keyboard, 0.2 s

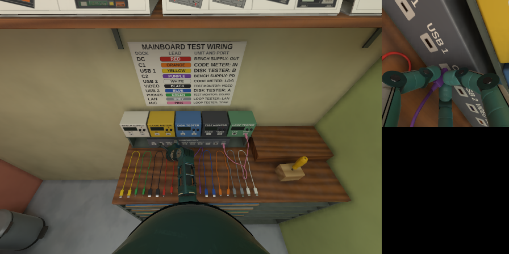R -86 777 503, 0 61 79, 86 -40 31, 9, tips 0 -16 152, 5 3 147, -14 8 152. Base. Head 0 50. Camera 837, 0 77 64, 100 0 0

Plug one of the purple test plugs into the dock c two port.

> s4 z5 thumb 0 -1 0 index 2 1 0 middle -1 0 0
